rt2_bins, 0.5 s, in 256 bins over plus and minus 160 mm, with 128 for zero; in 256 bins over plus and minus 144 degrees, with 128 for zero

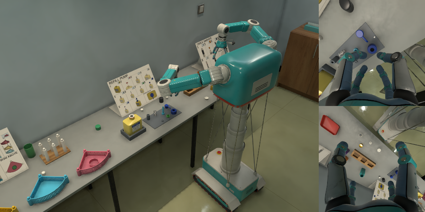R 361 -132 382, 0 1 -100, 0 100 1, 126, tips 0 -73 123, 72 0 123, 0 72 123, -72 0 123. L 415 298 172, 0 1 -100, 19 -98 -1, 35, tips 0 24 123, 24 0 123, 0 -24 123, -24 0 123. Base. Camera -983 1429 1396, 65 -46 -60, -60 -80 -3

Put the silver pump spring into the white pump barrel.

0 127 127 128 128 128 128 0 128 128 128 128 128 128 128 128 128 128 128 128 149 206 86 128 128 128 180 128 128 128 129 128 128 128 127 128 127 128 128 128 128 128
